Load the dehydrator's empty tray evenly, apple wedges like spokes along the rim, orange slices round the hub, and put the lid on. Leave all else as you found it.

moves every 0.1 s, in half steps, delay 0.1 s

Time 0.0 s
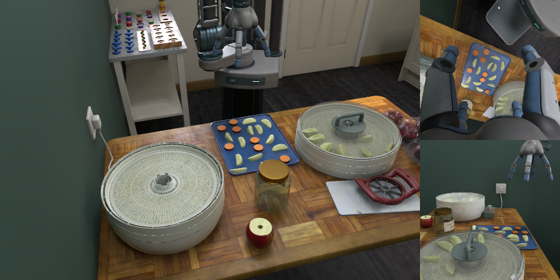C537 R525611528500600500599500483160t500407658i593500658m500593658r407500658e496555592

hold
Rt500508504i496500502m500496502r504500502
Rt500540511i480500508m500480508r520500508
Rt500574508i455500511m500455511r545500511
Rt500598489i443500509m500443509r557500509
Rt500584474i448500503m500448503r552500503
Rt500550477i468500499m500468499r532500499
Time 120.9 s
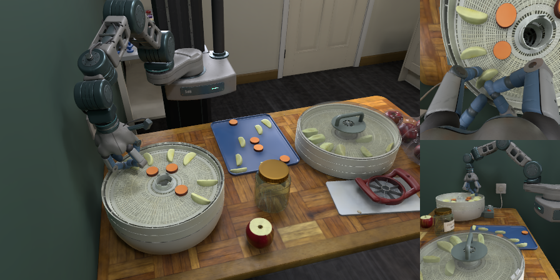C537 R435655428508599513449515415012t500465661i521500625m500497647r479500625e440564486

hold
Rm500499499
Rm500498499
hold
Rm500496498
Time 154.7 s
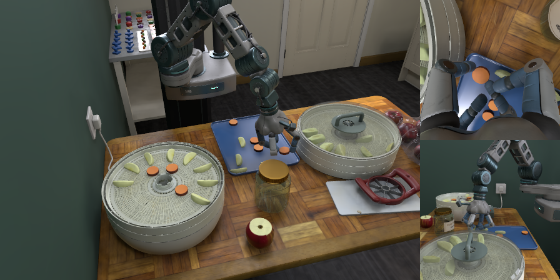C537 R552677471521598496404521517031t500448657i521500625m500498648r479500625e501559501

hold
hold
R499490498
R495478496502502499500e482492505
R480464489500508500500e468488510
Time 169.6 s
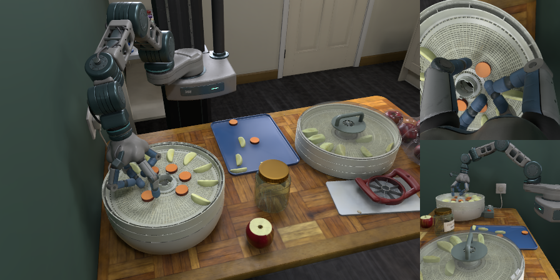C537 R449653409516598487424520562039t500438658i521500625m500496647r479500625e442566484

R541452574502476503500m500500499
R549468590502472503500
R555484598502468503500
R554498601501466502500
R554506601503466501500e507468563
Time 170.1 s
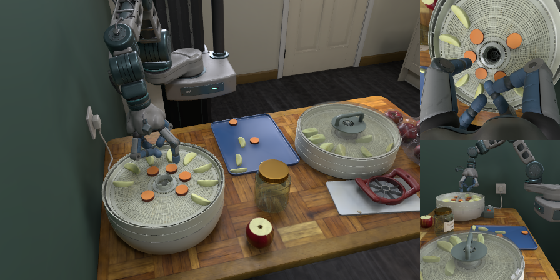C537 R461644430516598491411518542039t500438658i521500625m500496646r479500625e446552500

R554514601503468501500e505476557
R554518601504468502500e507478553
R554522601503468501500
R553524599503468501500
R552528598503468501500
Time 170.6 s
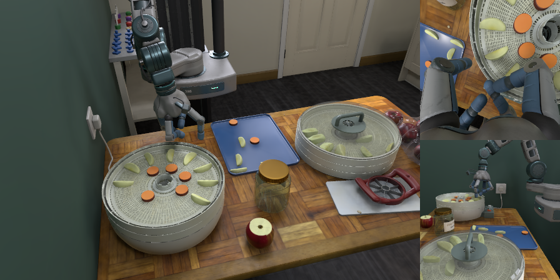C537 R475648457516599497402516515039t500438658i521500625m500496646r479500625e448545515

R555530595502468499500
R554532596503468498500
R551534596503468498500
R553536595502468499500
R553538595502468499500e515504514
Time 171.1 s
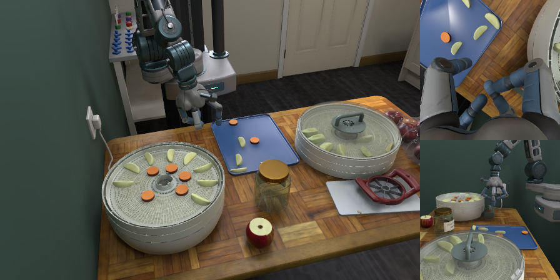C537 R489657482517599503402517487039t500438658i521500625m500496646r479500625e451542524

R551540593502470499500e515510511
R547542594502470496500e520512508
R550542592502470496500e532514507
R552546590502470496500e538520510
R546546585502474496500e544524508
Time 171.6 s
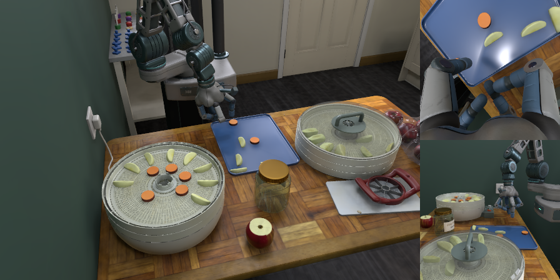C537 R502668507516598508410518460039t500438658i521500625m500496646r479500625e457544527

R540546577502476496500e552520501
R533542560501480497500
R525536544501486497500
R514526527501492497500
R506518513501496497500
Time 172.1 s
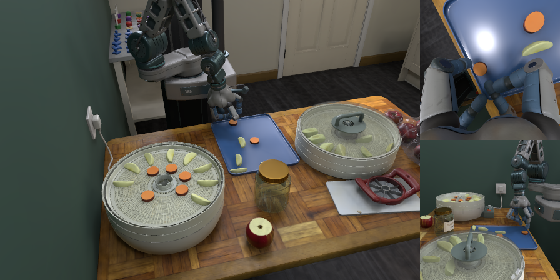C537 R511678524516598512419520445039t500438658i521500625m500496646r479500625e470550528

R503510505
hold
hold
hold
R500500500500502500500
R498502501500506500500
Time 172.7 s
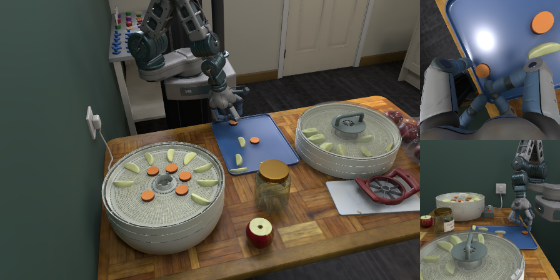C537 R512680525517598512420521444039t500438658i521500625m500496646r479500625e473551527

R498506504500512500500
R496508505500514500500
R498510504500514500500
R498514504500512500500
R499522503500508500500
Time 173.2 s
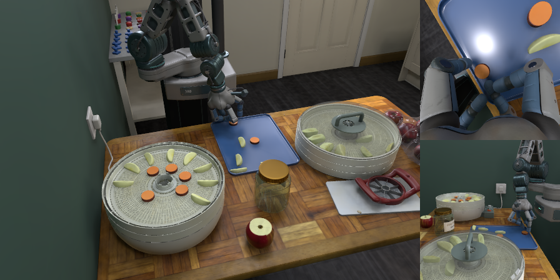C537 R511682526518598510414521453039t500438658i521500625m500496646r479500625e473552528

R499526503500504500500
R500522500
R500514500
hold
R500502500
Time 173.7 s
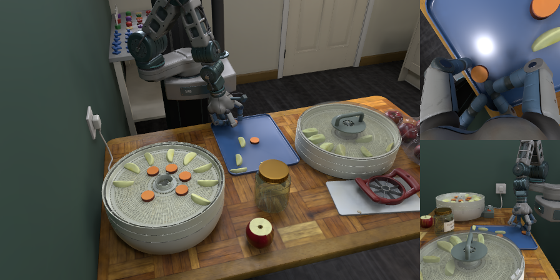C537 R511687526519598510413521455039t500438658i521500625m500496646r479500625e478555526

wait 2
Rm500500501
Rt500508500
hold
Rt500507500m500501501
Rt500506500m500502501
Rt500507499
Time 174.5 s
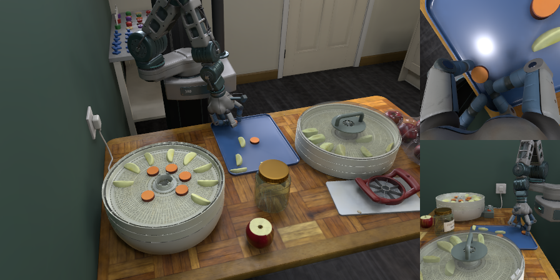C537 R511687526519598510413521455031t500445658i521500625m500496647r479500625e478555526

hold
hold
hold
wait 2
R500498500
R500492500
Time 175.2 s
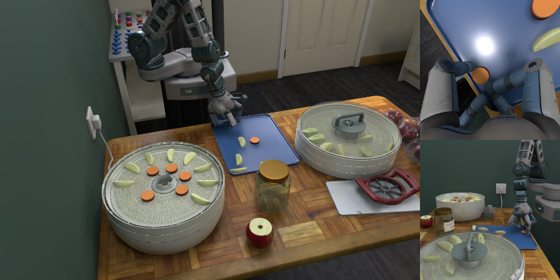C537 R511687526519598510413521455030t500447657i521500625m500497647r479500625e478555526

R500484500
R500476500
R500468500
R500464500t500502500
R500466500
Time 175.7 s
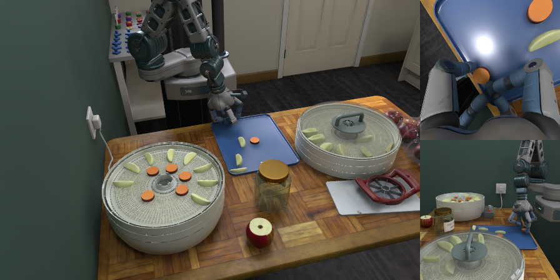C537 R511682526519598510413521455031t500449657i521500625m500499649r479500625e474552528

R500472500
R500482500
hold
hold
hold
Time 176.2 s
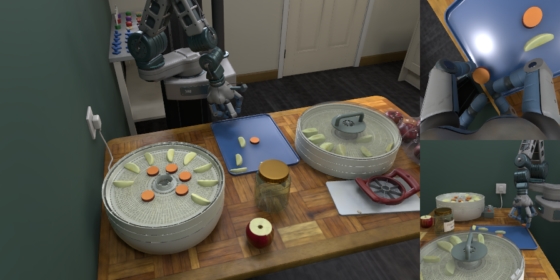C537 R511676526519598510413521455032t500449657i521500625m500499649r479500625e469548531

R494496495500498500500
R487490487500496500500e477500506
R473482475500492500500e463496506
R458476463498486501500e457490500
R444472446498482501500e447490500
R432470435499478503500e442494503
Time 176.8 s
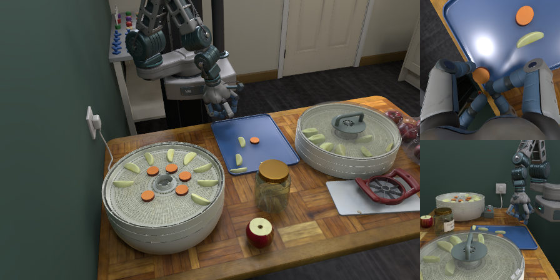C537 R505673521518598510416521450032t500449657i521500625m500499649r479500625e462547531

R423466434499476503500e445492501
R422466432498476501500e450492501
R424468428498476501500
R423466429499474503500
R423466429499474503500
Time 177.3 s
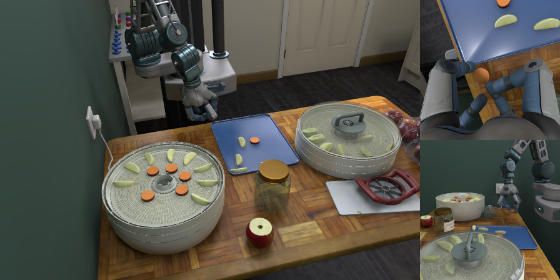C537 R486665504515598513428520433032t500449657i521500625m500499649r479500625e448545531

R424468428499476503500
R423470429501476502500
R423470429501474502500
R424470428498474501500
R425470430498474501500
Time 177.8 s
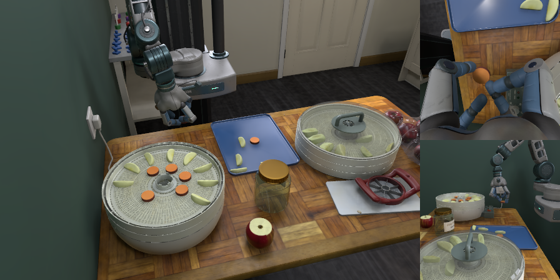C537 R466656485511598516445519419032t500449657i521500625m500499649r479500625e441546527

R423470429501476502500
R424470428501476502500
R430474434500476500500
R436478442500478500500
R448484453501484502500
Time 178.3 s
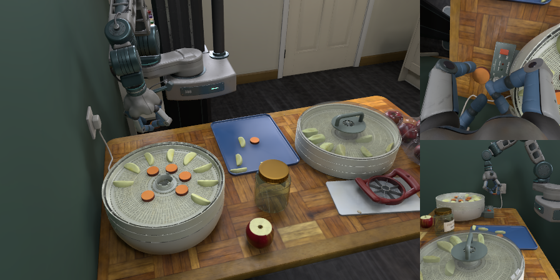C537 R446648467507598518465520408032t500449657i521500625m500499649r479500625e435550518

R460488462499488503500
R473492475498490501500
R484498484
R494500492
hold
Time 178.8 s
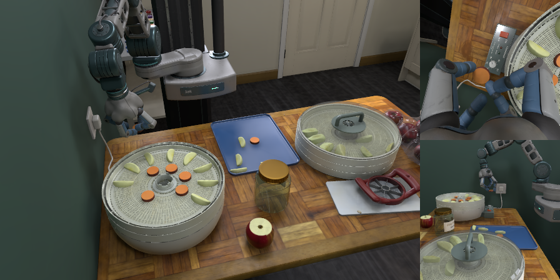C537 R436645458505598519475520405032t500449657i521500625m500499649r479500625e433553512

hold
hold
hold
R498500501 B504500503
B516500509
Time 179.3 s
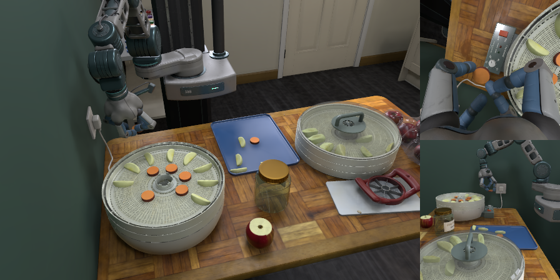C537 R436645458505598519475519405032t500449657i521500625m500499649r479500625e433553512

B531501518
B544501525
R504502495501498502500 B551501528
B552501527
B547501525
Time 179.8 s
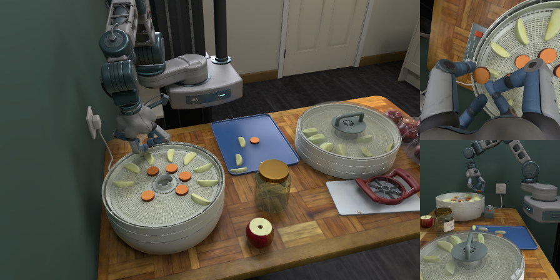C537 R451645435503598519483519403032t500449657i521500625m500499649r479500625e442553492

B536501519
R498498504 B520500510
hold
hold
hold
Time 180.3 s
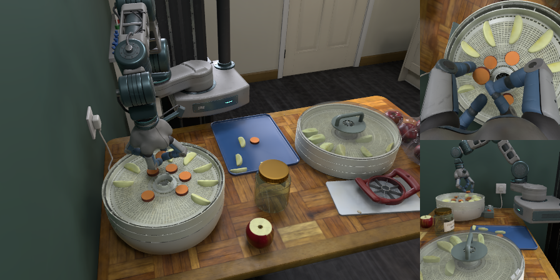C537 R461645422502598519488520403032t500449657i521500625m500499649r479500625e452553475

hold
hold
hold
hold
hold
R493496493500498500500
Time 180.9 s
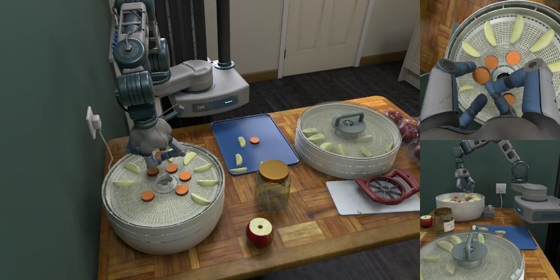C537 R461645422502598519488519403032t500449657i521500625m500499649r479500625e452553476

R484494484500496500500
R470498467502490499500
R458506453502486499500
R455512448500484500500
R461516454501486502500
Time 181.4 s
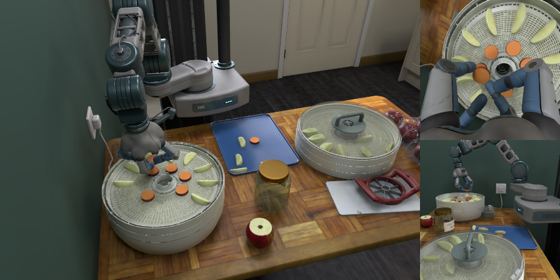C537 R455645416501598520494520402032t500449657i521500625m500499649r479500625e450556470

R474514469501490502500
R485514481
R493508493
hold
hold
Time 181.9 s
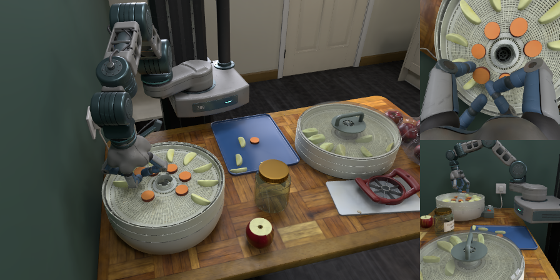C537 R448648409500598521501521402032t500449657i521500625m500499649r479500625e450562463

hold
hold
R500506500
R500514500
R500528500500498500500
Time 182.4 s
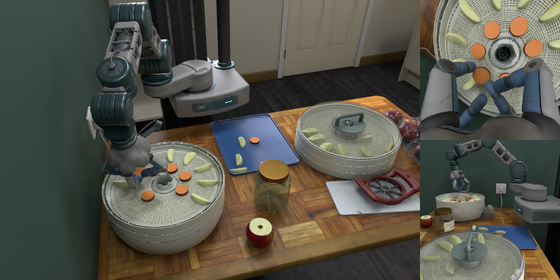C537 R448649409499598521501521402032t500449657i521500625m500499649r479500625e450562463

R498536501
R500534500
R500528500
R500520500
R501512502
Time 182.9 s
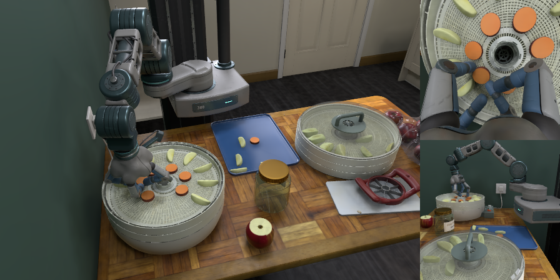C537 R448657409499598521502521402032t500449657i521500625m500499649r479500625e450564461

R501506502
R500502500
hold
Rm500499500
hold
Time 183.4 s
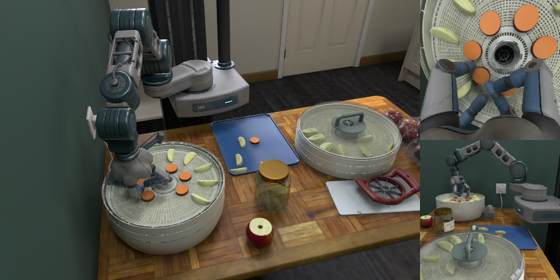C537 R448658409499598521502521402031t500448657i521500625m500499648r479500625e450565461

Rt500493500m500497498
hold
Rt500493500m500496497
Rt500492500
Rt500495500m500499500
Rt500498500m500501501
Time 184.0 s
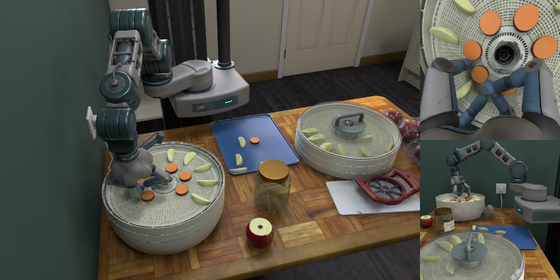C537 R448658409499598521502521402038t500438657i521500625m500495646r479500625e450565461

Rm500501501
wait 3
R501490502
R505478504500502500500
R515464514500504500500
R529454529500508500500
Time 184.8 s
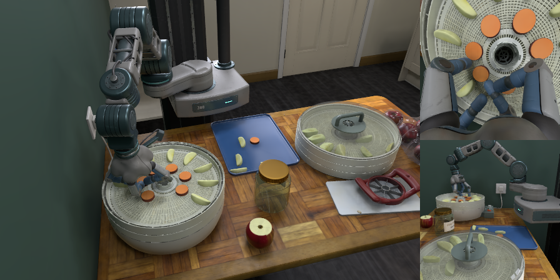C537 R449655409499598521501521402039t500438657i521500625m500496647r479500625e450564462

R548454549500512500500
R566462564499516498500e508456562
R575474575499518498500e511460563
R579486580500520500500e515464560
R581496580502520499500
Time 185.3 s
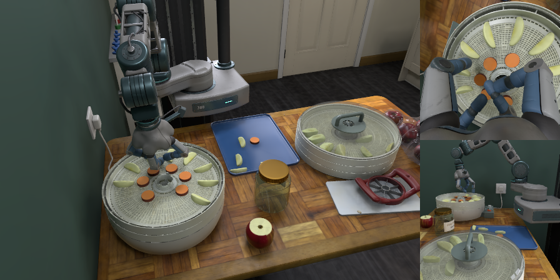C537 R464646424502598519488519403039t500438657i521500625m500496647r479500625e452553475

R583502579502520499500
R581506580501520497500
R581512580501520497500
R581516580502520499500
R580518578502518499500
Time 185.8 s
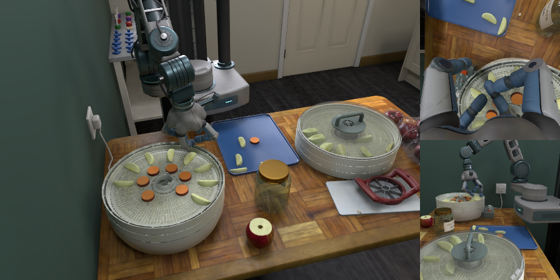C537 R485647445506598518471519406039t500438657i521500625m500496647r479500625e457546488

R579522577502518499500
R579526577501520497500
R579530577501520497500
R578532575502518499500
R575536575502518499500
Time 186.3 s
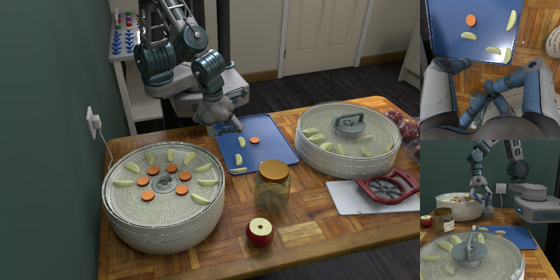C537 R506654466509598517455519413039t500438657i521500625m500496647r479500625e463543494

R574542573502518499500e542508501
R573548571501518497500e549514498
R571552568501516497500
R561556560501514497500
R551562550502512499500
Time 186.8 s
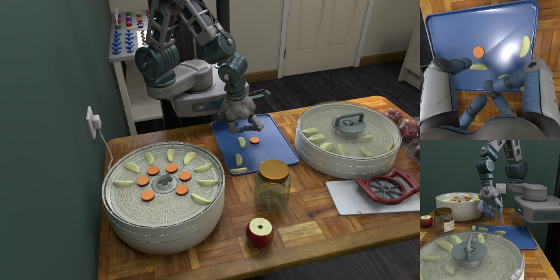C537 R524666485512598516442520421039t500438657i521500625m500496647r479500625e476545494

R538558535502510499500
R522550521501506497500
R511538509
R505524504
R503512501
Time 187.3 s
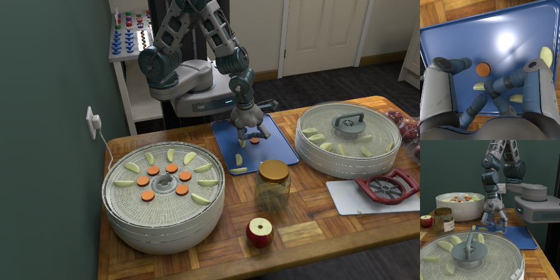C537 R532679491513598516437521425039t500438657i521500625m500496647r479500625e491551491

hold
R499500498
hold
hold
hold
R497510499
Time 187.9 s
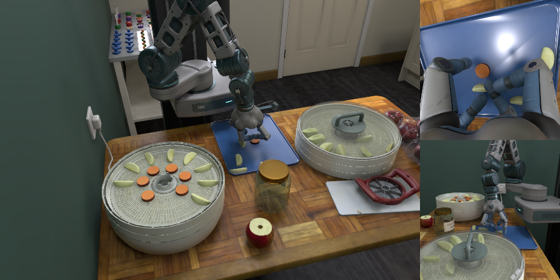C537 R532680491514598516438521425039t500438657i521500625m500496647r479500625e492552490

R497520499
R497528499
R500532500
R500526500
R500516500
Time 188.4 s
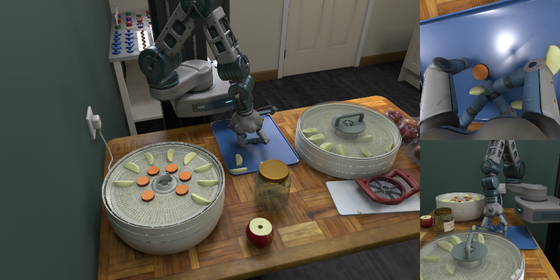C537 R531685491514598516438521425039t500438657i521500625m500496647r479500625e496555488

hold
R500502500
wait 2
Rt500507500m500501501
Rm500502501
Rt500507500
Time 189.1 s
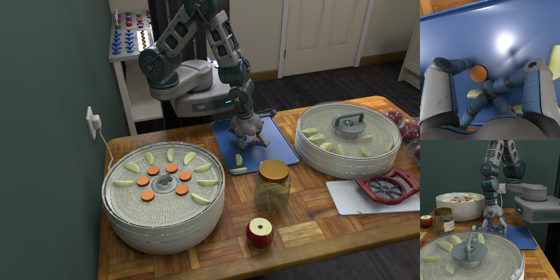C537 R531688491514598516438521425035t500441657i521500625m500496646r479500625e497557488

Rt500506500m500503502
Rt500506500
Rt500506500m500502502
Rt500506500
Rm500500501
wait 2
R499498498
R499494498t500505499
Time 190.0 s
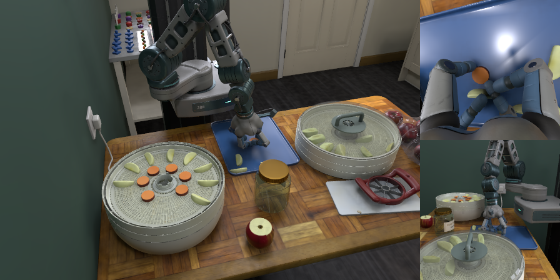C537 R531687491514598516438522425030t500447658i521500625m500497647r479500625e497557488

R498486501
R498476501
R500468500m500497498
R502462499
R502464499m500497498
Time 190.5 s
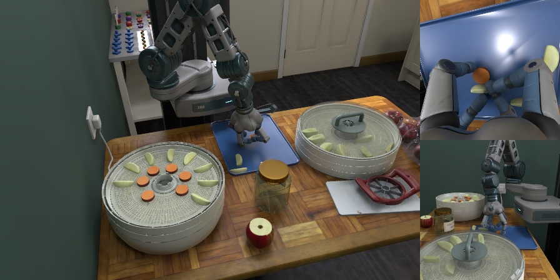C537 R531682491514598516438521425031t500449657i521500625m500499649r479500625e494554489

R500470500
R498484501
hold
hold
hold
R499490496500502500500
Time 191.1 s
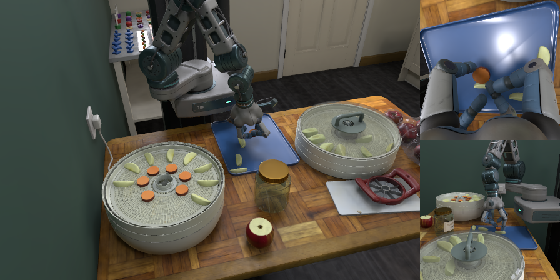C537 R531677491514598516438521425031t500449657i521500625m500499649r479500625e489550491

R492480488
R479468473501506502500
R466458458501510502500
R454450439498514501500
R442448429498518501500
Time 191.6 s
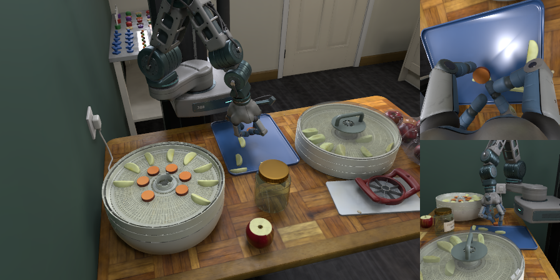C537 R527670486514598516434521428031t500449657i521500625m500499649r479500625e482547492

R436450420499518503500
R435452416501518502500
R434456414500520500500
R434458414498520501500
R433460413499520503500
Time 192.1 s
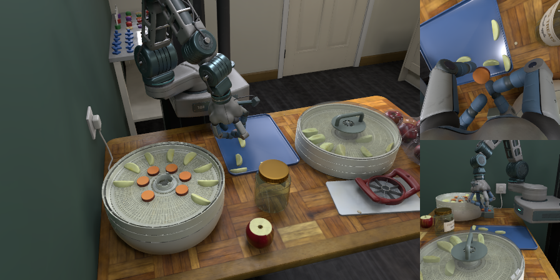C537 R511657465516598513423521439031t500449657i521500625m500499649r479500625e465543494

R433462413499520503500e467508491
R430466412498522501500
R429468413498522501500
R432472411500520500500
R434476410500520500500
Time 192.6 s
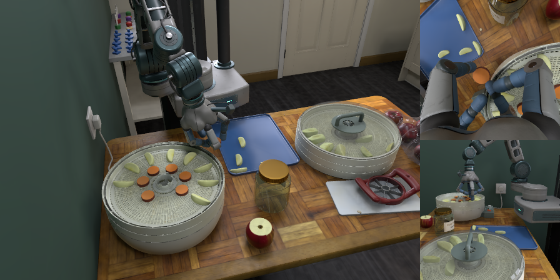C537 R493647442518598509413520455031t500449657i521500625m500499649r479500625e457545490

R431480409498522501500
R428486409498522501500
R430494408500520500500
R429502410500520500500
R435516416500520500500
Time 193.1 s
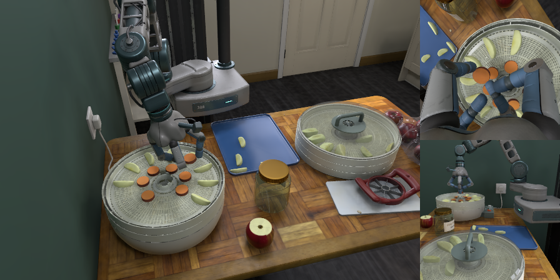C537 R475643418519598506406520472031t500449657i521500625m500499649r479500625e452550478

R443528427498518501500e477544445
R456542443498514501500
R469550461497510499500
R484550477497506499500
R492542488
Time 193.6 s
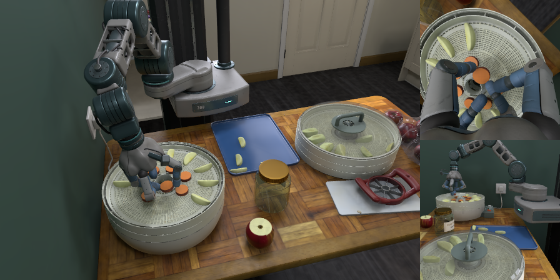C537 R461651401520598504403521486031t500449657i521500625m500499649r479500625e446560464

R497530495
R499518498
R502508499500500500500
hold
hold
